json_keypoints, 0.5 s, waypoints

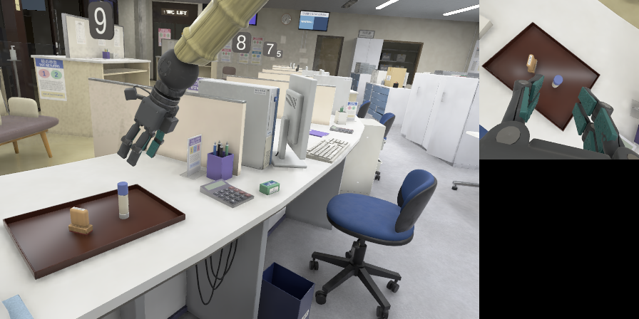R 951 -203 201, 48 1 -88, 2 -100 0, 62. Camera 474 377 441, 32 -89 -32, -93 -36 8
{"arm": {"points": [893.7, -204.4, 306.4, 950.2, -162.6, 201.0, 951.9, -244.2, 201.1]}}

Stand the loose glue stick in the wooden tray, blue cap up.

{"done": true}
